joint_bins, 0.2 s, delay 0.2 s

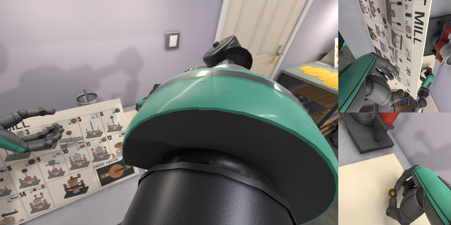R joints 53 99 -93 80 128 -15 -29, 335 -659 25, -1 0 -100, 97 -26 -1, 8, tips 18 31 107, 18 62 108, 6 45 63, -10 43 56, -22 41 51. L joints 82 -4 -75 66 103 -68 140, 419 -286 283, -27 -95 -17, 1 -18 98, 30, tips 15 -24 124, 21 -69 126, 4 -69 125, -12 -70 122, -28 -72 109. Torso joints 335. Base. Head -73 38. Camera 44 -83 564, 20 -76 -62, -96 -29 4

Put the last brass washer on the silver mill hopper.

118 135 154 142 92 116 164 0 128 128 128 128 128 128 128 128 128 128 128 128 128 128 128 128 128 128 127 128 128 128 79 128 128 128 128 128 128 128 128 128 128 128 128 128 128 128 128 128 128 128 128 128
